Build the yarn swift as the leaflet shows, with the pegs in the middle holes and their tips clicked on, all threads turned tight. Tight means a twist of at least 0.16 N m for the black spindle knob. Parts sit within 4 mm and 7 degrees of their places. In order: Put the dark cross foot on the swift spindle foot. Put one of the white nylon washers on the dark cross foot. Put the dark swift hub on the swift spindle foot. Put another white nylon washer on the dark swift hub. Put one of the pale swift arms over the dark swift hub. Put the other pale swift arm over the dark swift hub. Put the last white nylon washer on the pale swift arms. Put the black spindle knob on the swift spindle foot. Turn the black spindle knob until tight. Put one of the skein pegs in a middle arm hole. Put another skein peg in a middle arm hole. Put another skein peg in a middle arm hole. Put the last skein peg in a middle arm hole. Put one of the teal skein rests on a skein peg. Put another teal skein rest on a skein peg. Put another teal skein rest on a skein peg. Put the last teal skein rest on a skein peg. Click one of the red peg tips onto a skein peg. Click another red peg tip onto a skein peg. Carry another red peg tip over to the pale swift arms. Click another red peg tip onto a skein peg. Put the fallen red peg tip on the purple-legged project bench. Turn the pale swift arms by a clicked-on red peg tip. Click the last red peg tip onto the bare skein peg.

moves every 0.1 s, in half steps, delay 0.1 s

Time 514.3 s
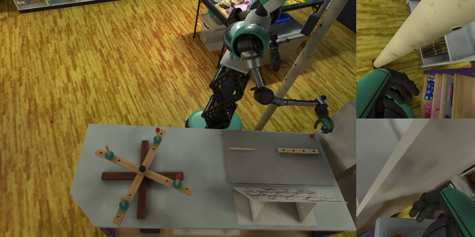C554 R754791449500600500588500452036t515522624i524572625m506572625r490540566l479539559e647742469 L715788586472541413430430489052t515487624i521420625m504419625r488420621l473417610e634735661

hold
hold
hold
hold
hold
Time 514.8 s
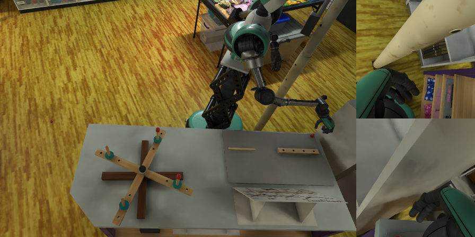C554 R755791449500600500588500452036t515522624i524572625m506572625r490540566l479539559e648742469 L715788586472541413430430489052t515487624i521420625m504419625r488420621l473417610e635735661

R500504500
R493518498
R483538496500502500500
R482558495
R486568496500502500500
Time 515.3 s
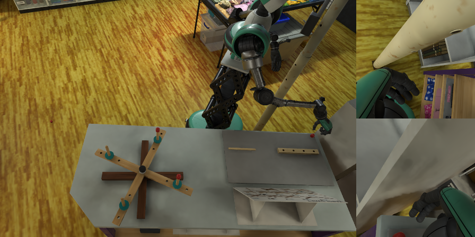C554 R753796449500600500587500451036t515522624i524572625m506572625r490540566l479539559e647743469 L715788586472541413430430489052t515487624i521420625m504419625r488420621l473417610e635735661

R493558498
R497540500
R498520501
hold
hold
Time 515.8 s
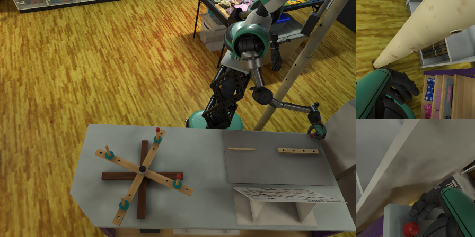C554 R751807448500600500587500451036t515522624i524572625m506572625r490540566l479539559e647745472 L715788586472541413430430489052t515487624i521420625m504419625r488420621l473417610e635735661

hold
Rt500502500i500498500m500498500
R500498500t500505500i500496500m500496500
Ri500496500
R500498500t500504500i500496500m500496500
Rt500504500i500496500m500496500
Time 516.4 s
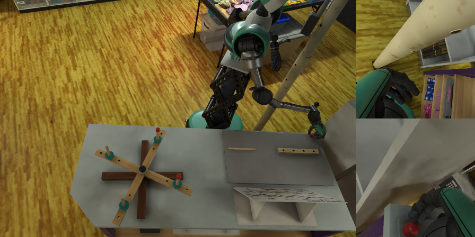C554 R751807449500600500587500451028t515526624i524569625m506568625r490540566l479539559e646745472 L715788586472541413430430489052t515487624i521420625m504419625r488420621l473417610e635735661

Ri500496500m500496500
Rt500504500i500496500m500496500
Rt500504500i500496500m500496500
Ri500496500m500496500
Rt499499500i500495500m500501500
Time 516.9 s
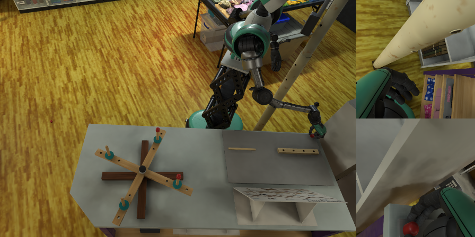C554 R751807449500600500587500451018t516530624i524563625m506563625r490540566l479539559e647745472 L715788586472541413430430489052t515487624i521420625m504419625r488420621l473417610e635735661

Rt500501500i500499500m500499500
Rt500510498i499497499m500496499r500500499l500500499
Rt502518495i499495498m500493497r500500497l500500497
Rt501514496i499495498m500494498l501500497
Rt501514495i499494498m499493497r500500497
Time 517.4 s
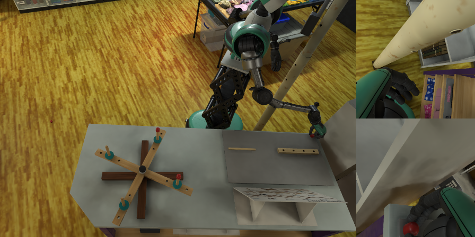C554 R751807449500600500587500451015t515532624i524561625m507562625r490540563l479539557e647745472 L715788586472541413430430489052t515487624i521420625m504419625r488420621l473417610e635735661

Rr500500497l501501498
Rl501501498
Rr500500497l500500498
R500498500r500500497l500500498
R500496500
